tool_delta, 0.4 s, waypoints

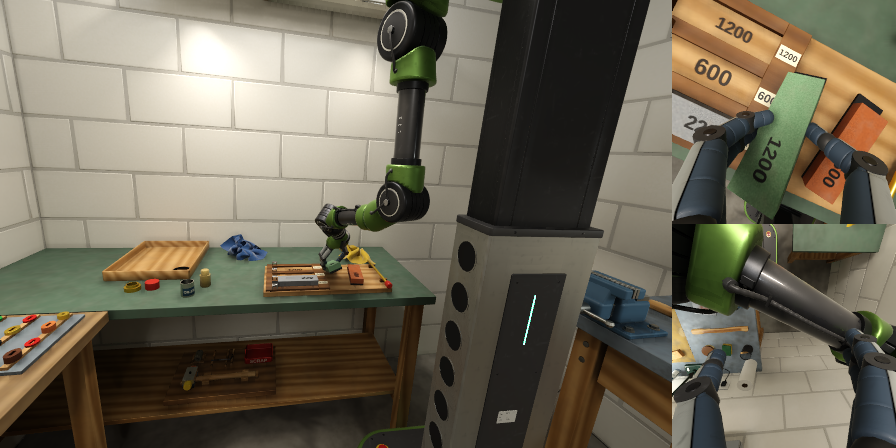R 689 -306 998, 5 100 9, -28 -7 96, 126, tips 0 -75 146, 12 74 147, -12 74 147. L 7 430 1130, -18 93 33, 84 -2 54, 41, tips 0 31 144, 12 -19 144, -12 -34 148. Base. Camera 1282, 1 23 97, 100 -6 0

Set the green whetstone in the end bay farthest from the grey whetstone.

R501501500500500500500 L547471505516500459462t500476493i500506498m500524492 B500500500
